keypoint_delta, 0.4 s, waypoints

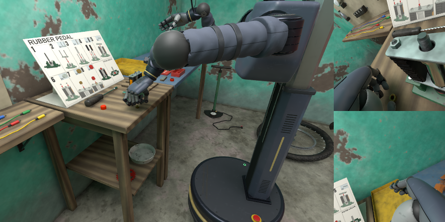R -6 101 1181, -74 57 -36, -48 -7 88, 96, tips 15 -12 123, 21 106 124, 4 106 125, -13 107 122, -28 104 102. L -117 380 739, 0 100 0, 88 0 48, 14, tips 17 -26 107, 17 -67 108, 6 -43 74, -10 -40 66, -21 -39 59. Base. Camera 1190, 1 48 88, 100 -3 0

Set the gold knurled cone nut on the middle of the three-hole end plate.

R500500500 L501515500496500498503500503t500500500i500500500m500500500r500500500l500500500 B500500500
